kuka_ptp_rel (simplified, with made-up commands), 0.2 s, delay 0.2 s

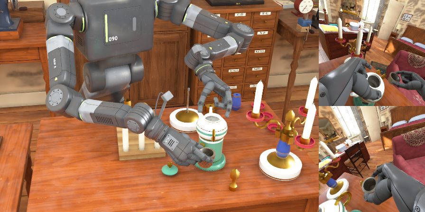R joints 53 17 -43 68 -125 38 -127, 662 -1 137, 12 81 -57, 99 -14 1, 33, tips 15 13 124, 14 77 125, 6 44 66, -10 40 58, -21 40 53. L joints 69 43 -78 117 15 -72 139, 551 107 194, 53 -59 -61, -75 -66 -1, 49, tips 15 -3 125, 15 -91 126, 6 -44 74, -10 -40 66, -22 -39 60. Torso joints 284. Camera 1418 -586 856, -75 42 -51, 49 87 1

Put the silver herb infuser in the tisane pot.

R: PTP_REL {A1 1.83, A2 0.03, A3 0.47, A4 5.84, A5 -3.06, A6 5.67, A7 6.02}
R: GRIP(17.5)
R: SET_middle({middle_x 0.0, middle_y 1.0, middle_z -1.5})
L: PTP_REL {A1 -0.29, A2 6.13, A3 0.47, A4 2.75, A5 0.86, A6 -0.05, A7 1.21}
L: GRIP(48.8)
